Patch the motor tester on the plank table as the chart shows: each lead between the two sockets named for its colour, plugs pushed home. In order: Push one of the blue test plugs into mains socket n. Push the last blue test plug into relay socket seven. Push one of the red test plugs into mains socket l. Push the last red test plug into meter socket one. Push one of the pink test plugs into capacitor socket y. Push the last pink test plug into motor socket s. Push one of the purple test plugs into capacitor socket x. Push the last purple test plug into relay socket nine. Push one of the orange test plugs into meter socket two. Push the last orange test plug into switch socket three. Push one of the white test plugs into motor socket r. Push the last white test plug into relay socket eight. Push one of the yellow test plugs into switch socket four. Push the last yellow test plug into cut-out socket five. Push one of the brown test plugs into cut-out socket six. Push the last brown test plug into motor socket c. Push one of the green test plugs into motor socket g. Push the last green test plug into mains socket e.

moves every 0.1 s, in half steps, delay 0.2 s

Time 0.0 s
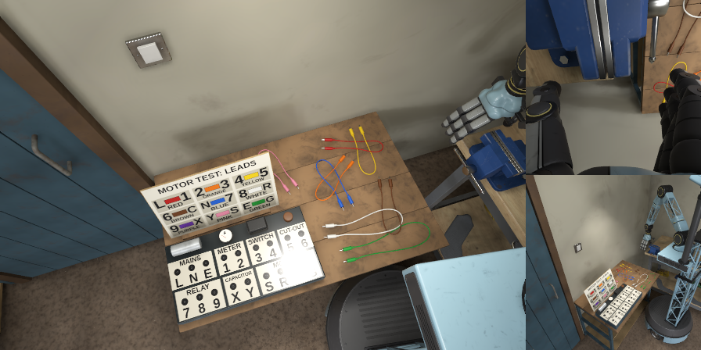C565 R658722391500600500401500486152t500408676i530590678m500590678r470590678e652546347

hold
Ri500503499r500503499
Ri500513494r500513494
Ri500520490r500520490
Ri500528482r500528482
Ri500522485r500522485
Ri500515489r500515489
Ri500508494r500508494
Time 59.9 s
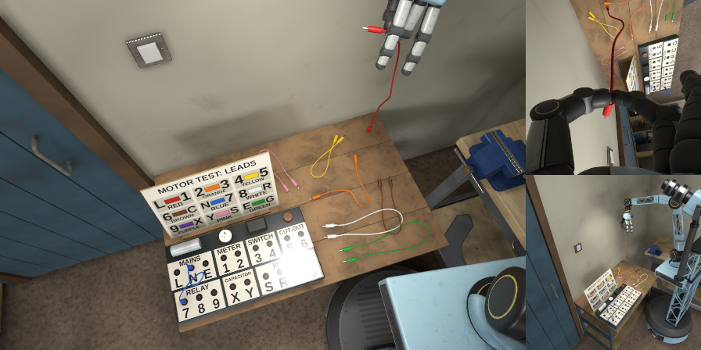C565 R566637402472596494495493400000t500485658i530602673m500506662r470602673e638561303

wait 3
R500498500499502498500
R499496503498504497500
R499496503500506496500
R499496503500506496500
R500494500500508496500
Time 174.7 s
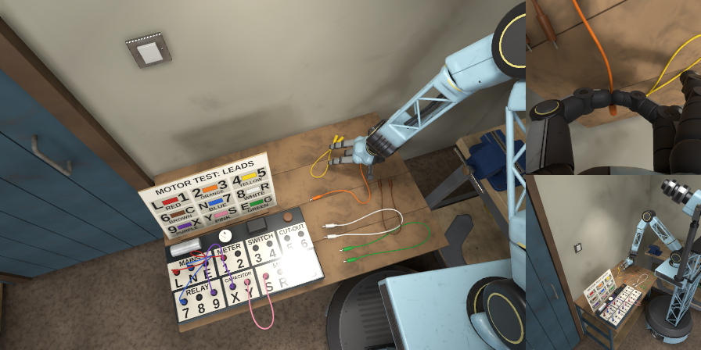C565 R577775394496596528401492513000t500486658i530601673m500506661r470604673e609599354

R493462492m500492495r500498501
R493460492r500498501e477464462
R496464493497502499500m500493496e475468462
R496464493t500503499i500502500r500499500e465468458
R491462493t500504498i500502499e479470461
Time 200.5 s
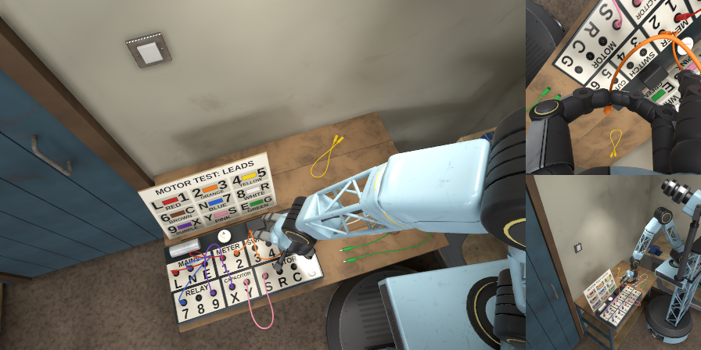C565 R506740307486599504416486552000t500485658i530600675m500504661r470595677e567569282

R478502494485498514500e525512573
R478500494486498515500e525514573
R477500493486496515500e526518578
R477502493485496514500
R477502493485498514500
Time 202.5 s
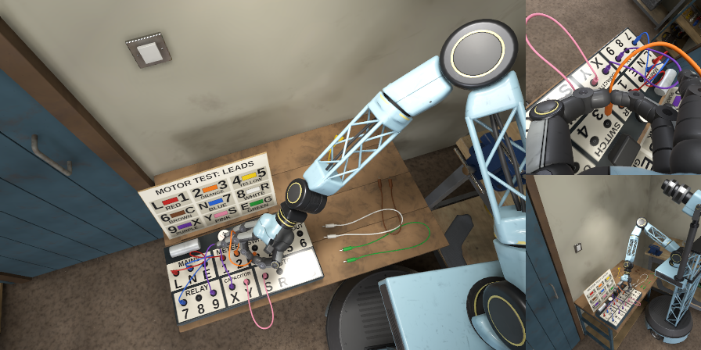C565 R479748297441567455422470555000t500485658i530600675m500504661r470595677e595622366

R503538524r500505498
R501524513r500506497
R500512504i500501499
Ri500501499r500503498
Rr500503499
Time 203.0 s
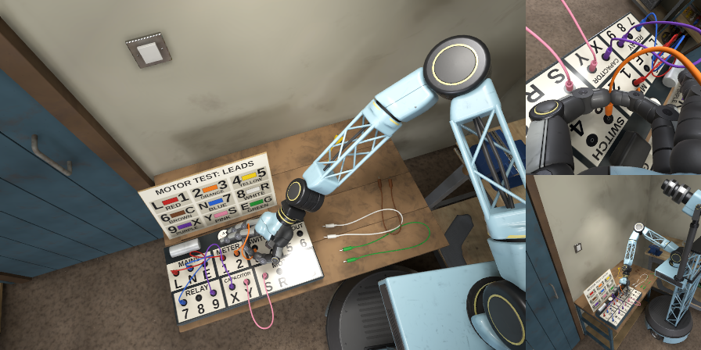C565 R478760303440566454423469555000t500484658i530600674m500504661r470598675e596636372

Ri500502499r500502499
hold
R499504503
R498510504r500501499
R496516505
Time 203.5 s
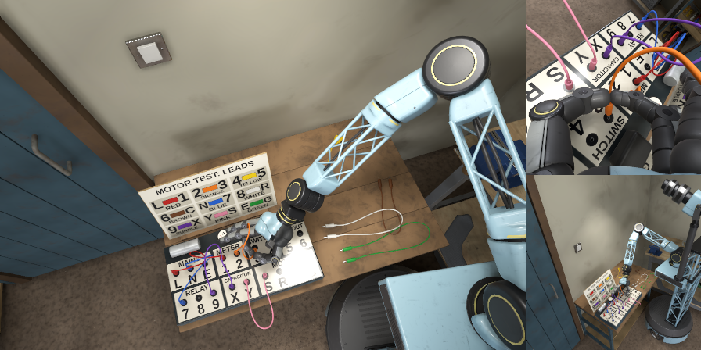C565 R478761303440566454423469556000t500484658i530602673m500504661r470602673e596637372

R494522506
R494524506
R496520505
R497512507
R499506514t500504498m500493496r500499501
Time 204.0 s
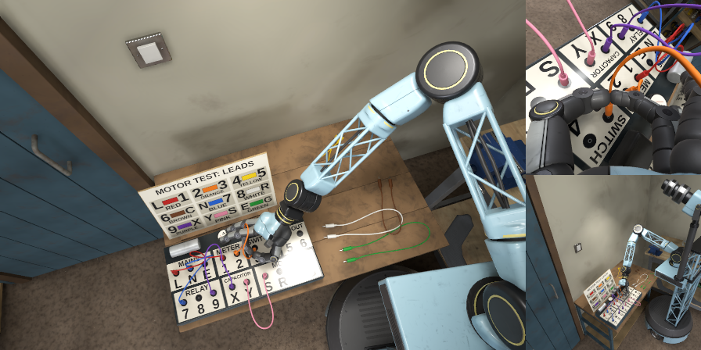C565 R477766305440566454423469556000t500484658i530602673m500504661r470603672e595641374

R502504522i500497501m500492495r500497502
R503502528t500505497i500495502r500495503
R505504532t500506497i500494503m500490494r500494503
R503508533m500489493
R501514525t500506497i500497502r500497501
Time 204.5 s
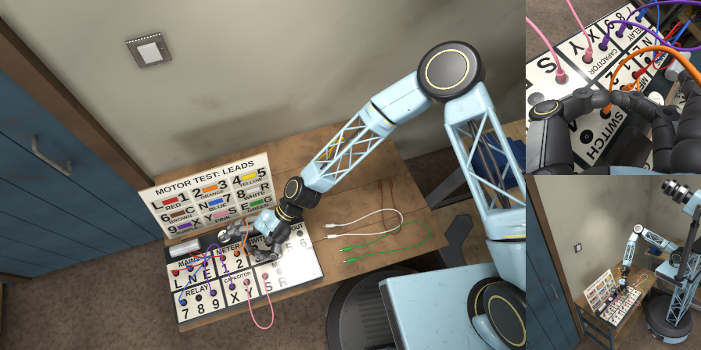C565 R477765307440566454423469555000t500485658i530599674m500504661r470599674e595640373

R500518512r500498501
R500516504
Ri500499500
hold
Rr500499500
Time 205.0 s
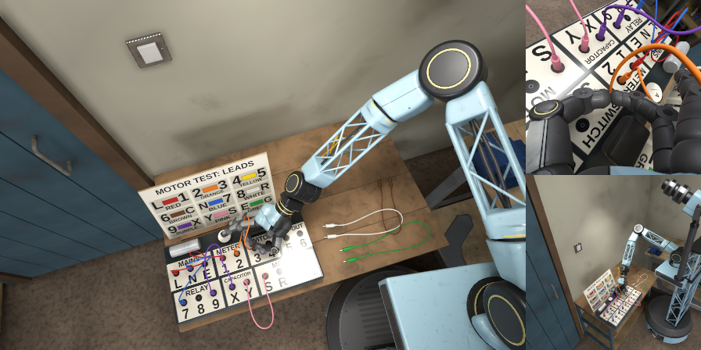C565 R478767312440566454423469555000t500485657i530595676m500504660r470595676e596640374

hold
R500510500
R499512498
R499518498
R499526498
R496532498
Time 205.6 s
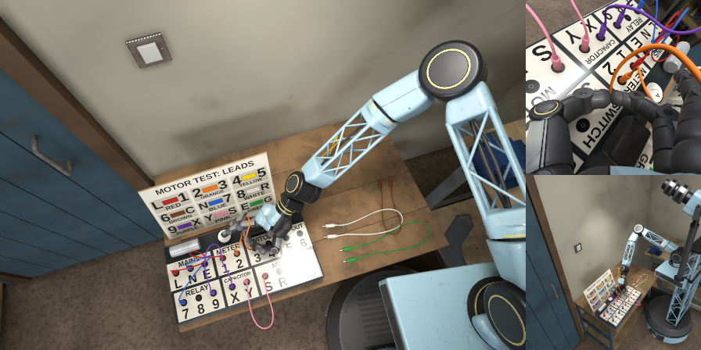C565 R478767311440566454423469555000t500485657i530595676m500505660r470594676e596640374

R496534498
R496534498
R495532496
hold
hold
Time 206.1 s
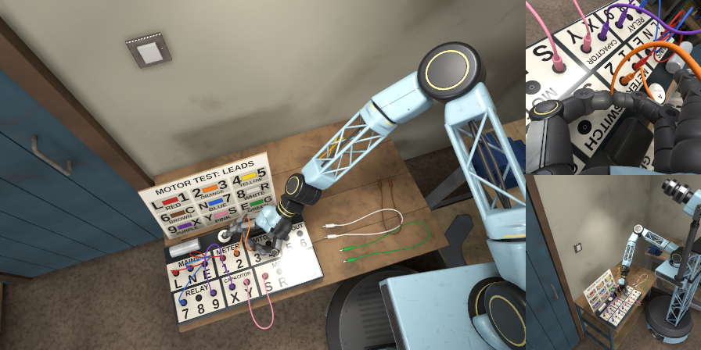C565 R478768310441566454423469555000t500487654i530595676m500507657r470594676e595641374

R496532498
R495532496
R494534494
R496534493
hold
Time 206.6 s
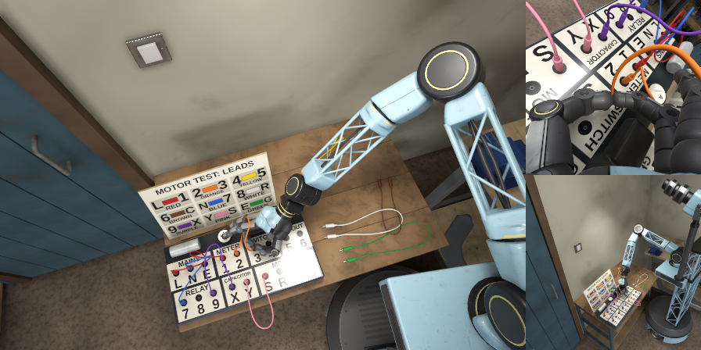C565 R478768310441566454423469555000t500487653i530595676m500507657r470594676e595641374

hold
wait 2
Rm500486498
R496534500
R495534503
R496534505
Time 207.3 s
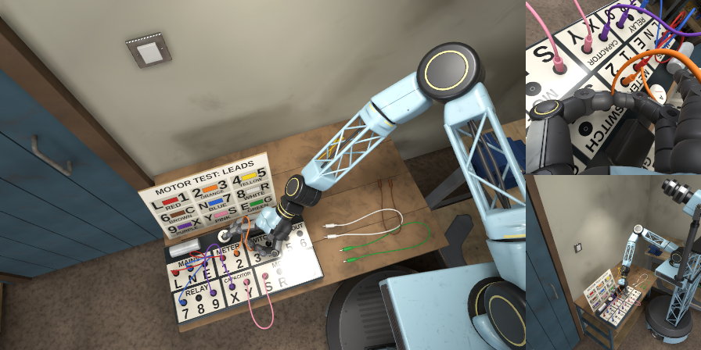C565 R478768310441566455423469555000t500488653i530595676m500508657r470594676e595641374

R495536508
R496536509
R496536509
R496536509
hold
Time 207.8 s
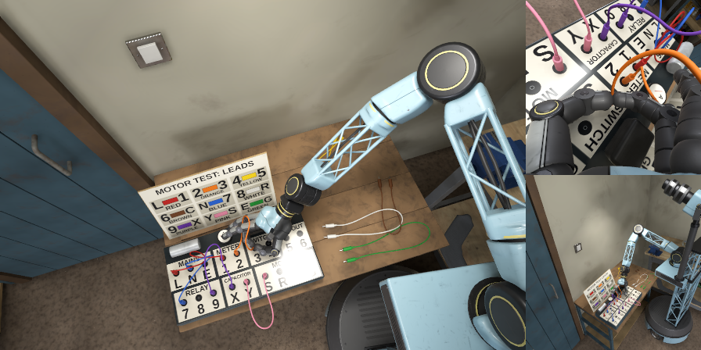C565 R478768310441566454422469555000t500488653i530595676m500508657r470594676e595641374

hold
R495534508t500502502i500503499m500488499r500503499
R495530508t500497503i500514493m500499501r500514493
R495522508t500491504i500519489m500510503r500522487
R497514507t500489504i500521487m500514503
R498502508t500487505i500518487m500515503r500516489
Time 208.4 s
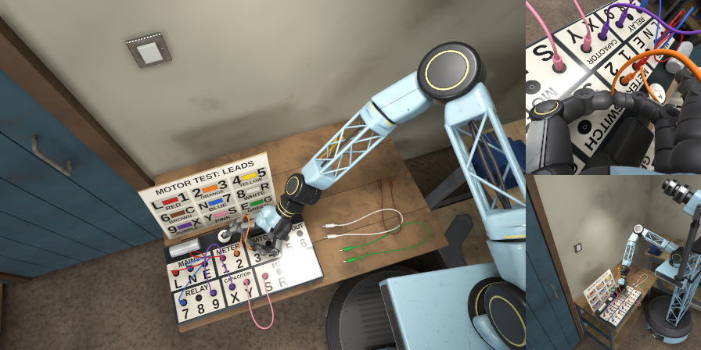C565 R478768310441566454423469555000t500487654i530599675m500507657r470598675e595641374

R502492508t500486507i500513490r500511492
R519474505498500501500t500495502i500507494m500503500r500509493
R541468510t500499501
R563476511t500502500m500499500r500502498e558468503
R580486508
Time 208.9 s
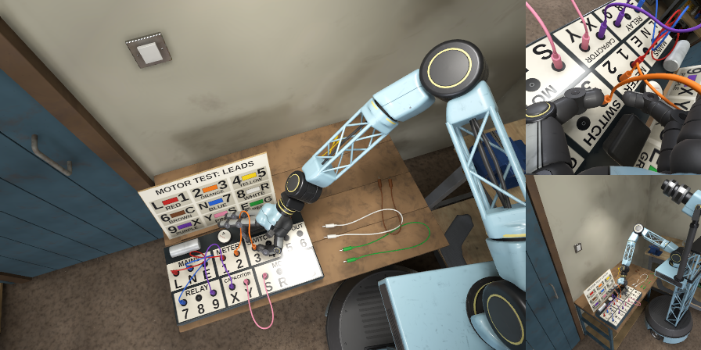C565 R479766312441566454423469556025t500474658i530624658m500523660r470623659e598639374

R589492505t500501500
R591492504
R585494502
R575494504i500503497
R559490509i500507494
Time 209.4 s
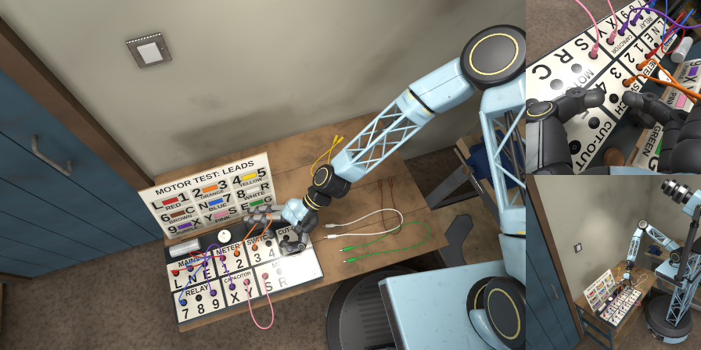C565 R500761313440566454423469556023t500476658i530622659m500522660r470625657e617633374

R542488512i500510491
R528490516i500512489
Ri500511489
Ri500511489
R516494511i500515485
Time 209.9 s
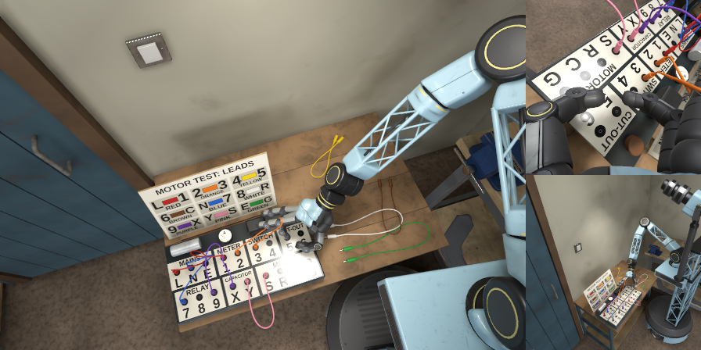C565 R511761312447569452419474552023t500476658i530618663m500522660r470625657e618624371

R515494510i500517483
R510498508504508511500i500517482
R502502508508506509500i500515485
R492508507515504505500i500514484
R485512507521500499500i500512486
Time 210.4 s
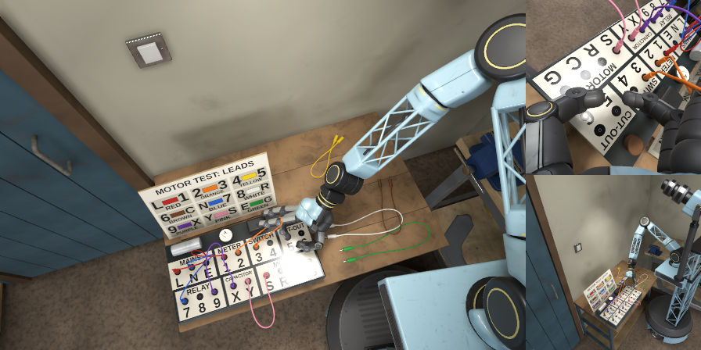C565 R511761313448571452418474551023t500476658i530622659m500522660r470625657e616622370

R485510507522496494500i500508489
R492502510522492489500i500503494e432444450
R498496513521488485500i500497502e422430432
R500494512522488482500i500495505e413426417
R502494511522486482500i500495504e411428409
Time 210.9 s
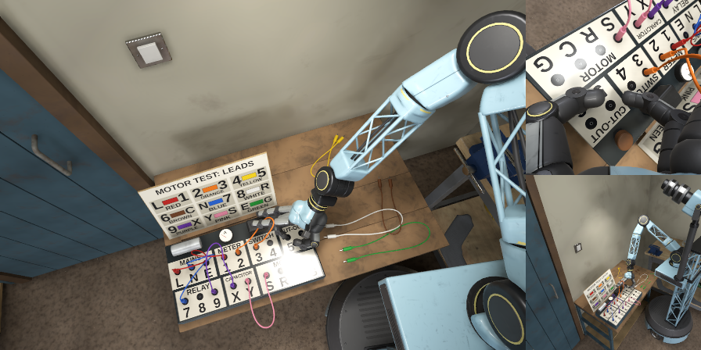C565 R509764315456581462413473541023t500476658i530631650m500522660r470625657e600611361

R503492512521486480500i500499501e415434404
R504490514521486480500e419444404
R505490516521484480500e425452405
R505488516520484479500i500504496e430460407
R505484516519484477500e435466406
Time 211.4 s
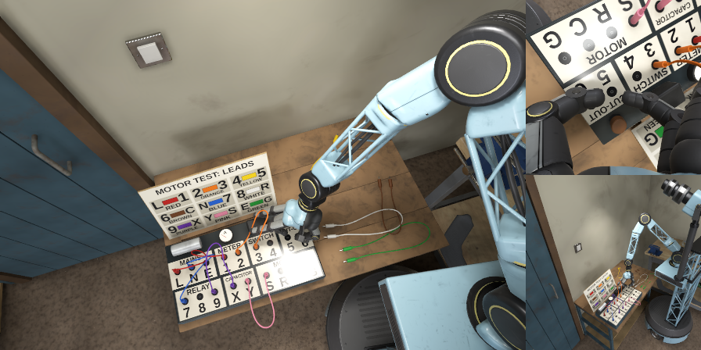C565 R510763319475593473405482525023t500476658i530622660m500522660r470625657e579594339

R503482517520482474500e440474412
R502480515520482474500e447480422
R504476519523478468500i500504496e449486426
R510466524526470459500e448494433
R512460528526468454500i500503497e452502443
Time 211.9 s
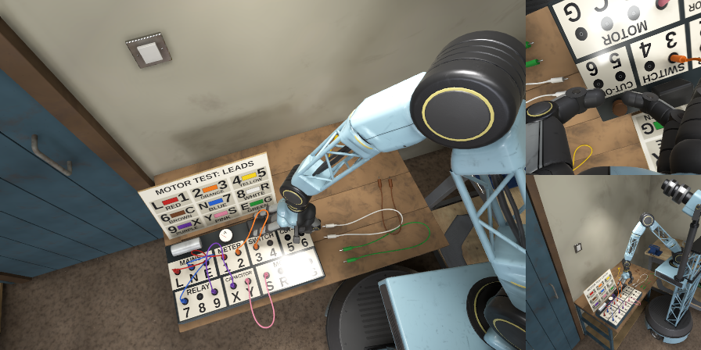C565 R513760323498599487400499508023t500476658i530622660m500522660r470625657e564587319

R515462528522474459500
R522470524516482469500
R529478518510490482500
R529486513505496492500
R520492507i500503497
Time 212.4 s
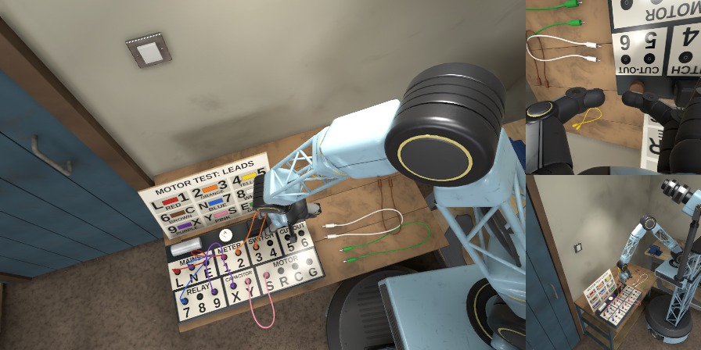C565 R518751331532594508407533488023t500476658i530621660m500522660r470625657e553587307

R511496503
hold
Ri500503497
hold
hold
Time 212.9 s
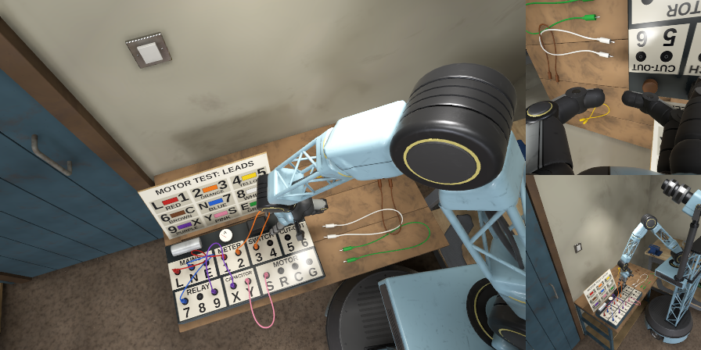C565 R523749333535593511408537487023t500476658i530620661m500522660r470625657e555585305

R505496501501506502500i500503497
R513492502504514507500
R527484502507530519500i500503497
R542476503511550531500i500503497
R555478507510566536500i500503497
R560492506506572538500
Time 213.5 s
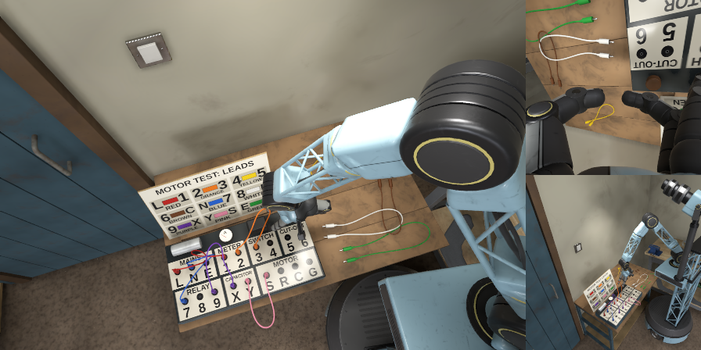C565 R526748333530595510405531499023t500476658i530618663m500522660r470625657e559582304

R558514507504574537500i500505496
R558536507499572538500i500506495
R551548507496562533500
R541552506494550525500i500505496
R533554504492540519500i500505496
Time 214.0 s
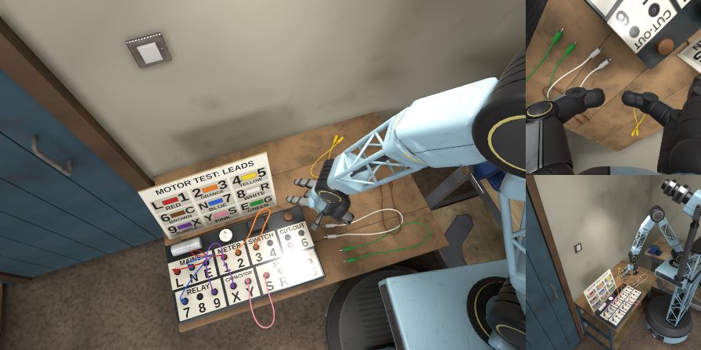C565 R540749334501600506421497561023t500476658i530618663m500522660r470625657e574572304

R532554502492536519500i500505496
R532558502491536520500i500503497
R530564503491536520500e542562610
R530568503490536518500e539570607
R524558502489532516500e539566593
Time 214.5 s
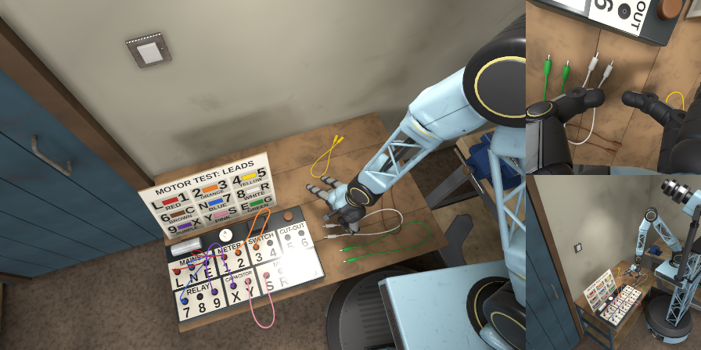C565 R549764335483599503454489588023t500476658i530623659m500522660r470625657e582582326

R520542502491524512500
R512524500495512508500
R504510500
hold
R502500499500500500500
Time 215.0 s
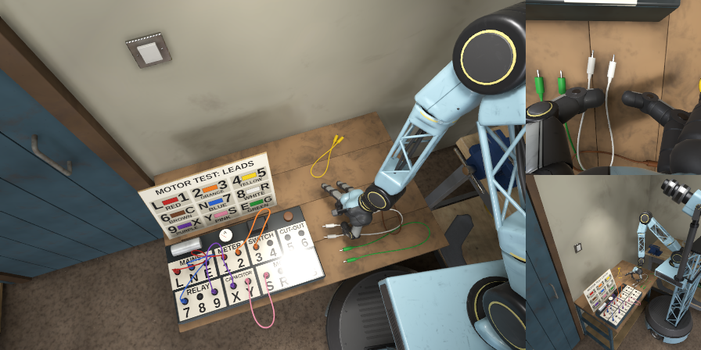C565 R555777335472596501479493597023t500476658i530624657m500522660r470625657e591596347

hold
R499498498504480500500
R493496497512452500500
R491496496516434500500
R493498497518426499500
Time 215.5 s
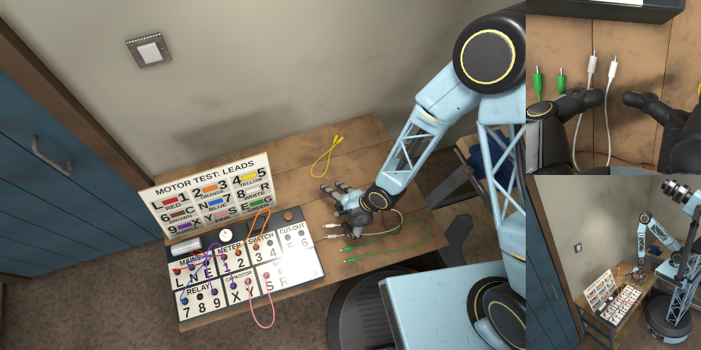C565 R555777335471596500468490594023t500476658i530624657m500522660r470625657e591597347

R493500497518422499500
R491500496519422500500
R491500496519424500500
R492500495517424501500
R492500495517424501500
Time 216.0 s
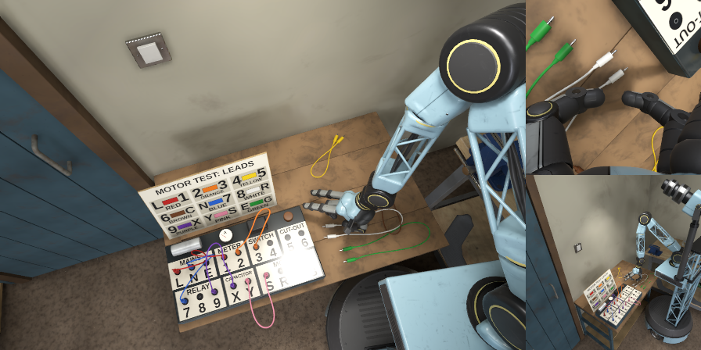C565 R552777334472596497415477547023t500476658i530624657m500522660r470625657e584595343

R493500497516424504500
R490500495516424504500
R492500495516424504500
R491500496516424504500e475498482
R491500496515424505500e474500483
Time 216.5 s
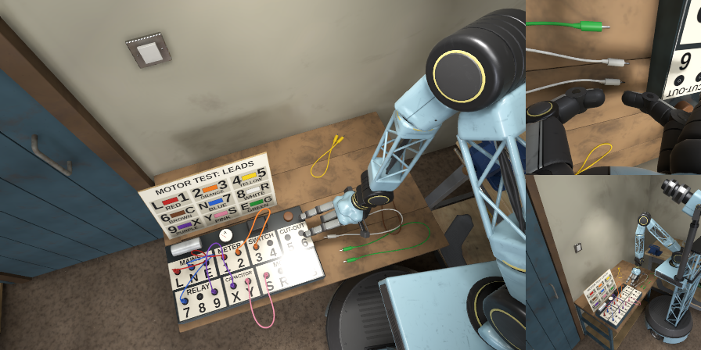C565 R550777333474596492407473474023t500476658i530624657m500522660r470625657e578595339

R492500495516424507500e476500484
R493500497516424507500e476500484
R492500495516424507500
R491500496517424509500
R492500495515424510500
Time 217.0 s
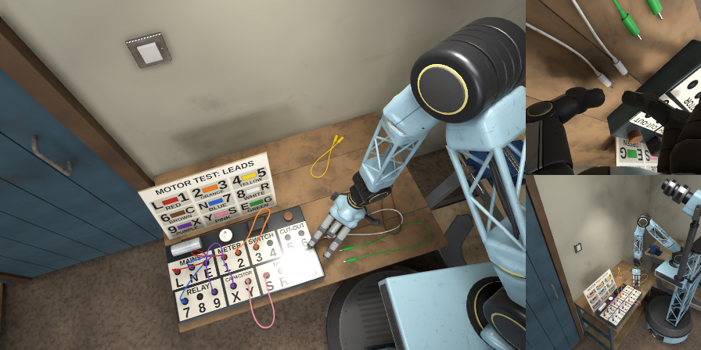C565 R548777332475596488452477415023t500476658i530624657m500522660r470625657e571595335

R492498495515424510500
R492500495513426511500
R492500495512432509500
R495500499509454507500
hold
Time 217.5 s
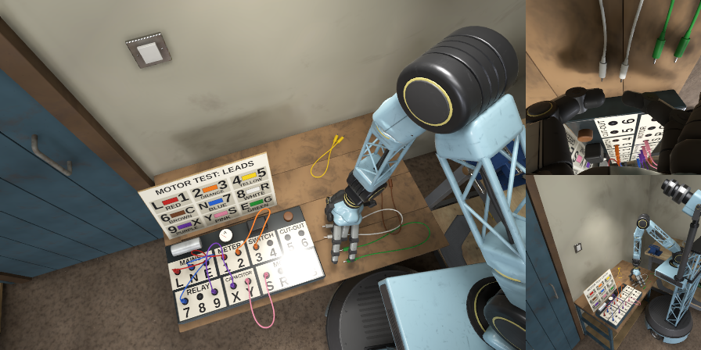C565 R546777330477596484523489403023t500476658i530624657m500522660r470625657e566595331

hold
R508508502500504500500
R519518508500506500500
R530534515500512500500
R537546520500516500500
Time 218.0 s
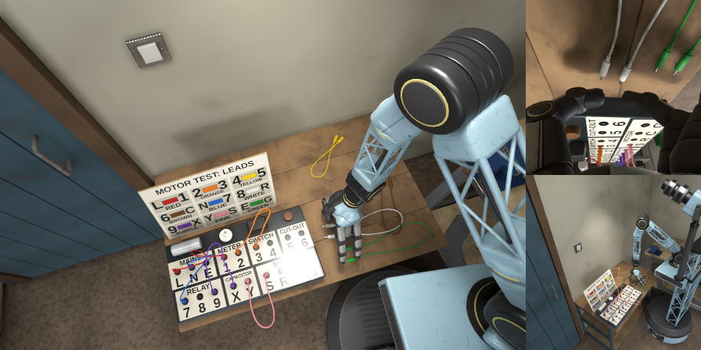C565 R546778330477596483536492407023t500476658i530624657m500522660r470625657e565596331

R535550516500514500500
R526546512500510500500t500502500m500498500
R512538504t500505500m500495500
R504526502
R500512500t500504500m500495500
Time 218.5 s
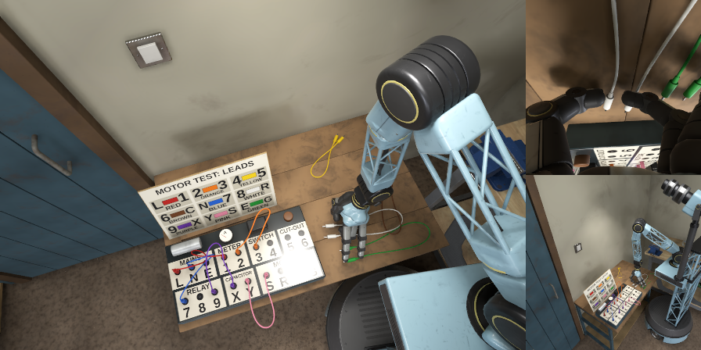C565 R554790334475596485525492404021t500477658i530624657m500521660r470625657e562607340

Rt500502501m500495500
R501506497500500500500t500502501m500495500
Rt500502501m500495500
Rt500502501m500495500
Rt500503501m500495500
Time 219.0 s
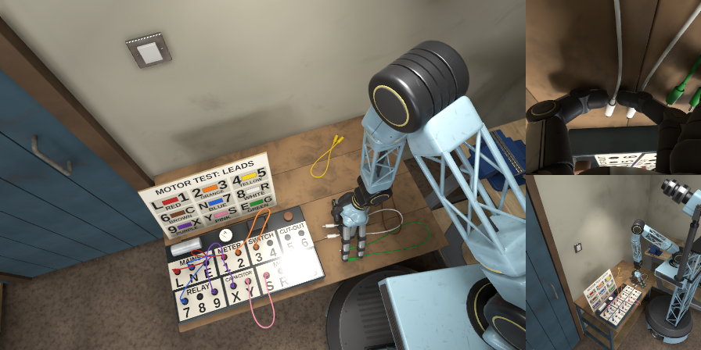C565 R554792335475596486525493404009t500482657i530625657m500514660r470625657e560610341

Rm500495500
Rt500503501m500495500
Rt500503501m500495500
Rt500499501m500495500
Rt500501500i500499501m500496498r500499501
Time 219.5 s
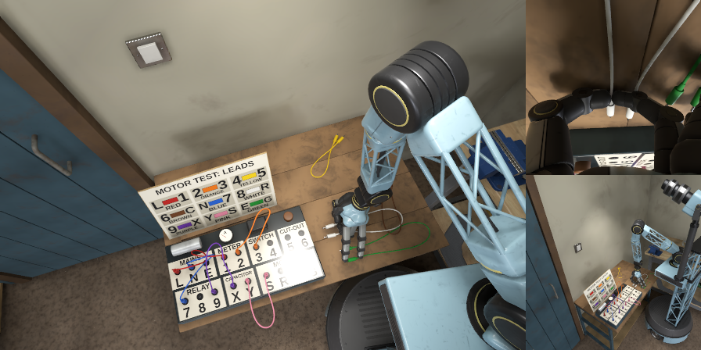C565 R554792335475596486525493403000t500485657i530625657m500507660r470625657e560610341

R499504498t500506497i500494505m500488493r500494505
R499498498t500511494i500493506m500482487r500493506
R500488500t500512494i500493506m500481487r500492506
R500468500t500511495i500492506m500482488r500492506
R500450500t500507497i500492506m500487492r500492506
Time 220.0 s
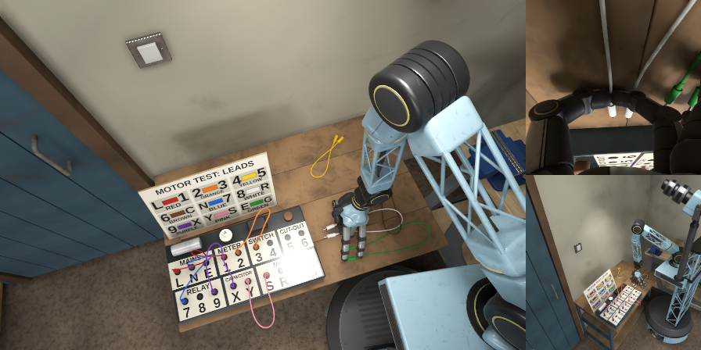C565 R554791334475596486525492404000t500486657i530621660m500506660r470619661e560610341

R501438497t500505498i500492506m500490494r500492505
R500438500i500492505r500492505
R500454500t500506497i500492505m500489493r500492505
R500472500t500508496i500492505m500487491r500492505
R500488500t500507496i500492505m500488492r500492505
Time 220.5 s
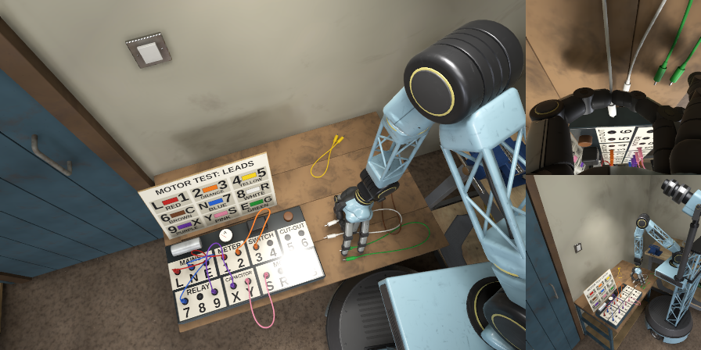C565 R554777334475596486525493403000t500486657i530609669m500506661r470608669e570597336

Rt500506497i500492505m500489493r500491504
Ri500494503r500494503
Rr500496502
Rr500498501
Ri500498501m500490494
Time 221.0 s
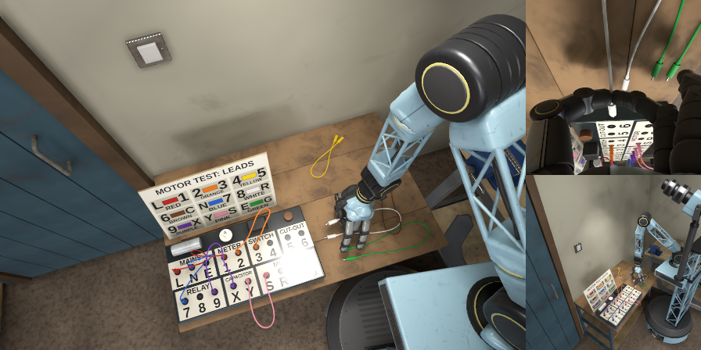C565 R554775334475596486525493404000t500486657i530598675m500506661r470596676e573593334

Rt500505498i500497501m500491495e511500507
Rt500504498m500492495e526500517
Rm500493496e535500523
Rt500504498e538500524
Ri500501500r500501500e539502526
Ri500502499m500494496r500502499e540502525
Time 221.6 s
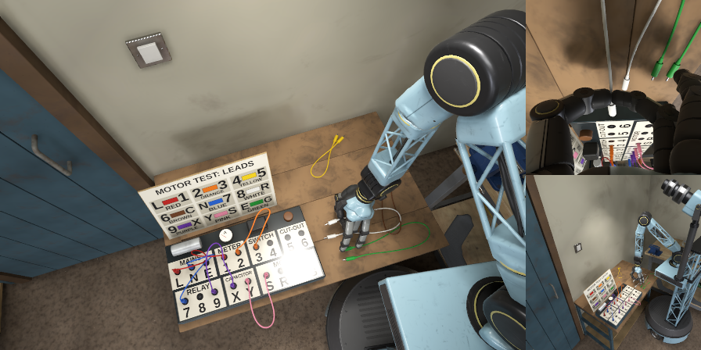C565 R554775334475596486525493403000t500486658i530595676m500506661r470595676e577593337

Rt500503498i500503499r500503499e539504523
Rt500503499i500503498r500503498e537504522
Ri500504498r500503498e537506522
Rr500503498e536506521
R501500502i500503499e535506519
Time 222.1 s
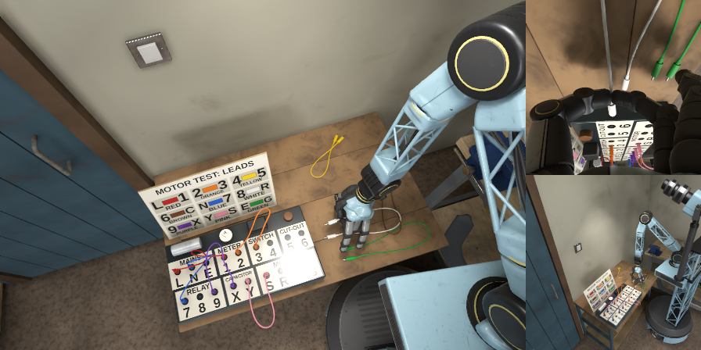C565 R554775334475596486525493404000t500486658i530597675m500506661r470597675e587594343

Ri500502499r500503499e532506518
Re526506517
Ri500501499e522506513
Rm500494497e520506509
Re517504509
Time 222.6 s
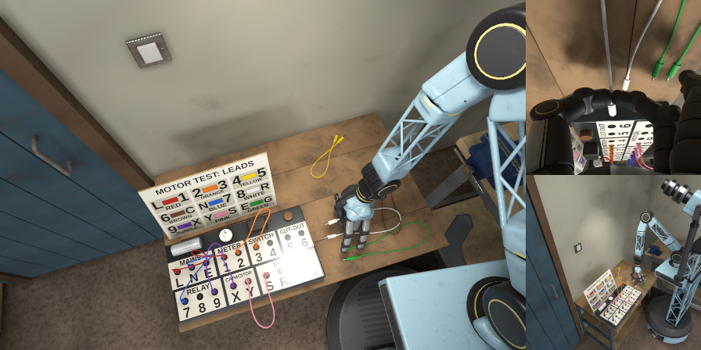C565 R554775334475596486525492404000t500486658i530601673m500506661r470602673e596595348

Re514504508
Ri500501500
Rr500501499e508502505
hold
Re508502505
